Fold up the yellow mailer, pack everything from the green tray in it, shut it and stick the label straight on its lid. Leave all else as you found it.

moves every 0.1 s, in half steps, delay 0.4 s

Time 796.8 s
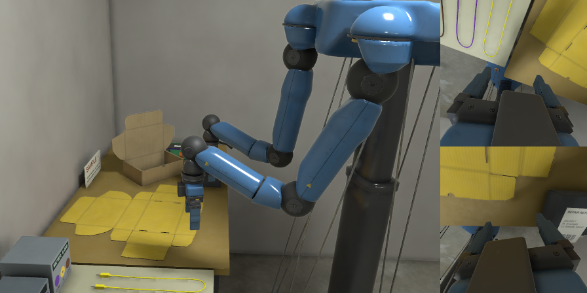C520 R499680632500600500480500598094e564635587 L488663512500600500480500598094e560629487

hold
R499500472 L510500490502500504500
R499500427497500500500 L525502473504500508500
R501498398 L536504462505500506500
R500496393497500500500 L538506459505500504500
R498498392496500499500 L538506459503500502500
R497500393 L534504461503500502500
R496502395496500499500 L535504463
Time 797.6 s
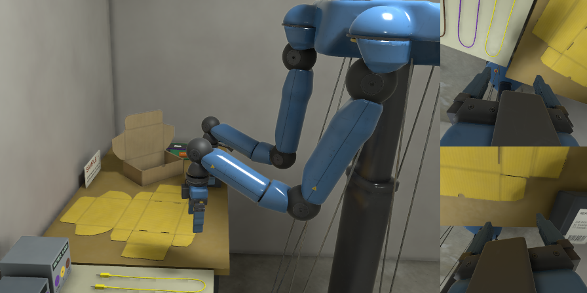C520 R499680622500600499480501598094e567635584 L492663508496600502480498598094e565630485

R498502396494500498500 L536506462502500501500
R497498393 L537506460
R497498393496500499500 L538504459503500500500
R497500393 L538504459
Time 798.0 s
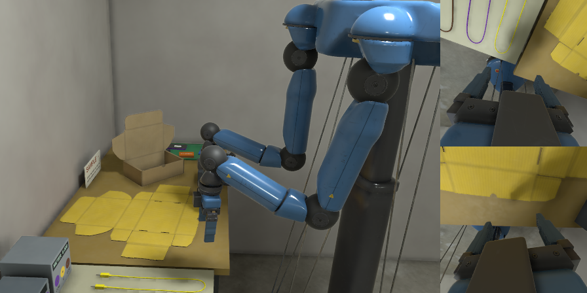C520 R499680598500600498480502598094e574635581 L500664499494600505480494598094e575633480

R497500393496500499500 L537506460501500498500
R498500422 L527504473
R498500466 L513502490
R498500493497500500500
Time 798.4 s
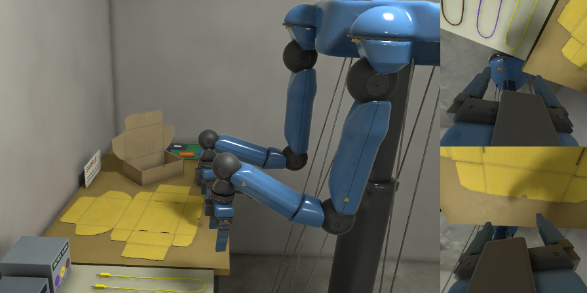C520 R498680574501600495480505598094e576635582 L509666490494600507480492598094e585635477

L499500502
hold
hold
R500498500 L500498500
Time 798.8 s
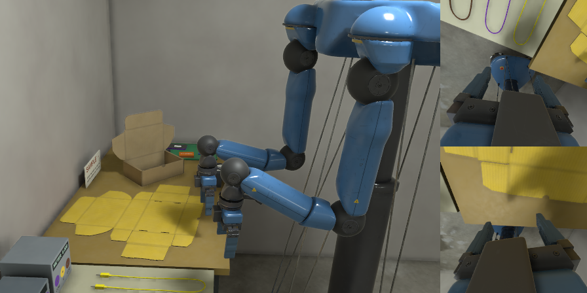C520 R498680561502600494480506598094e574635582 L513666486494600507480492598094e592635476

R500488500e500488500 L500488500e500488500
R500474500e500474500 L500474500e500474500
R502466501e500466500 L500466500e500466500
R502470501e502470501 L500472500e500470500
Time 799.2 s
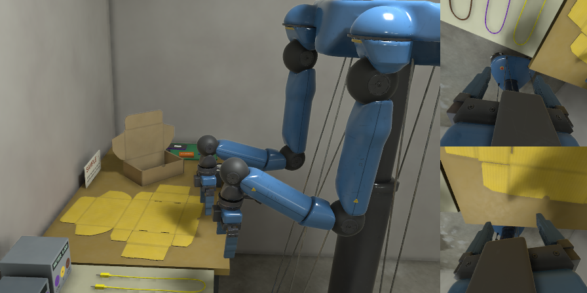C520 R498680561501600493480507598094e574635582 L513666486494600507480492598094e591635476

R500484500e500482500 L500484500e500482500
hold
hold
R500500500 L500500500
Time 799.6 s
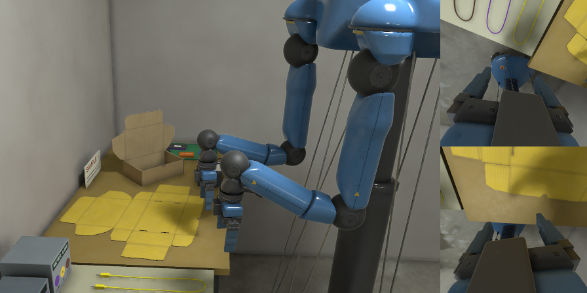C520 R498674561501600493480507598094e574631582 L513661486494600507480492598094e591631476

hold
B501499499
B501498498
B502497497
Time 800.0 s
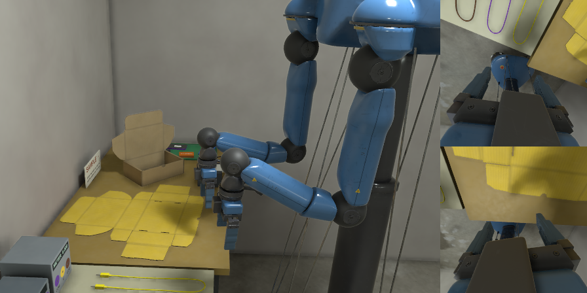C520 R498673561501600493480507598094e574628582 L513660486494600507480492598094e591628476

B502497496
B503496495
B504496495
B504495494
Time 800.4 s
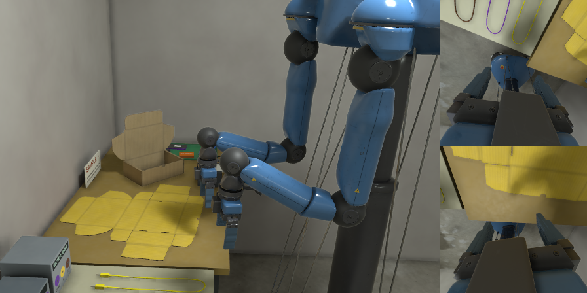C520 R498673562501600493481507598094e574628583 L513660487494600507481492598094e591628476

B504494493
B505494493
B505493492
B505493492
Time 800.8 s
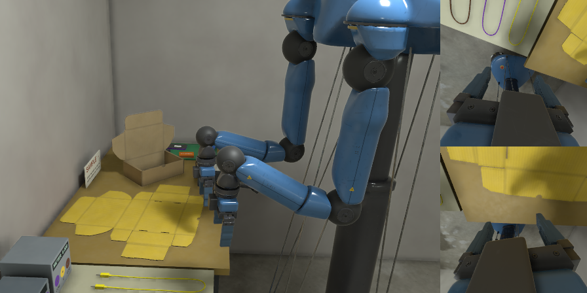C520 R497673565501600493482507598094e573628584 L510660489494600507482492598094e588628478

B506492491
B506492491
B506492490
B506492490
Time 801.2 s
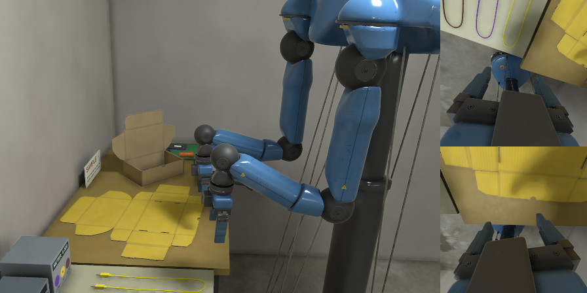C520 R495673570501600493484507599094e572628587 L506660494495600507484492598094e585628481

B507492490
B506492491
B506492490
B506491490
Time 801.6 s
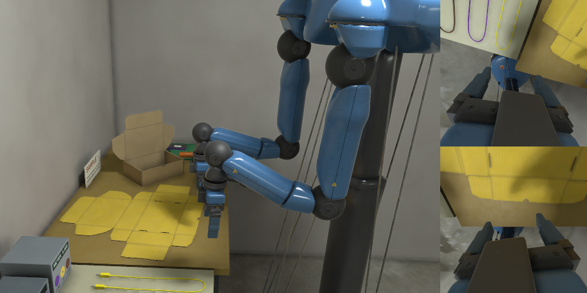C520 R493673576501600493487507599094e570628591 L502660500495600507487492599094e580628484

B506492490
B506492491
B506492491
B506493492
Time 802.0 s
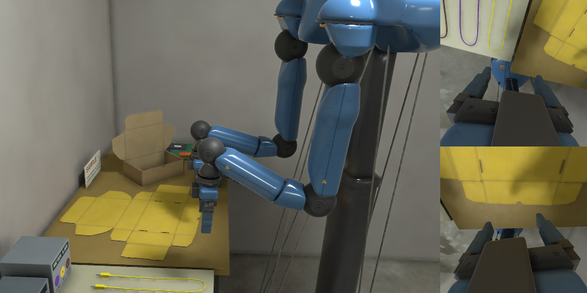C520 R490673582501600493490507599094e569628595 L498660506495600508490492599094e575628488

B505494492
B505494492
B504494493
B504494494
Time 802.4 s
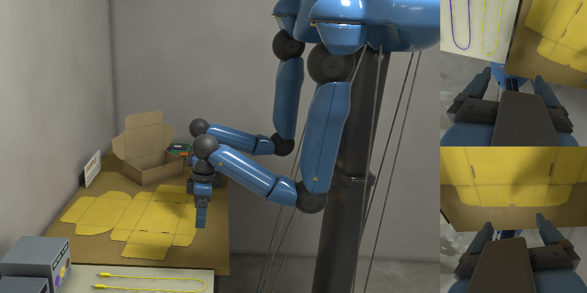C520 R489673589501600493493507600094e567628599 L494660512495600508493492599094e570628492

B503495495
B503496495
B503497496
B502498497
